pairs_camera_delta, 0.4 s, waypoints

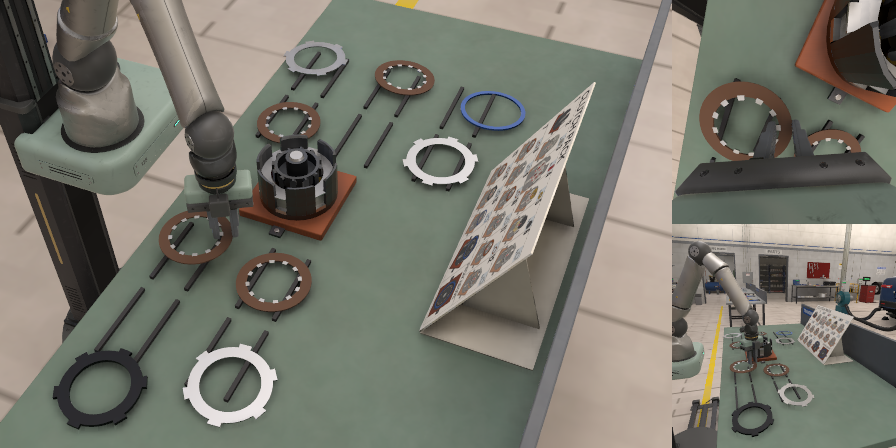R -196 10 1548, 2 69 73, 99 -10 6, 22. Base. Camera 1178, -1 -69 -73

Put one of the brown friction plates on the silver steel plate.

position x=+100 y=-114 z=-9 rotation rx=+0.1 ry=+2.0 rz=-1.9 grip=-8
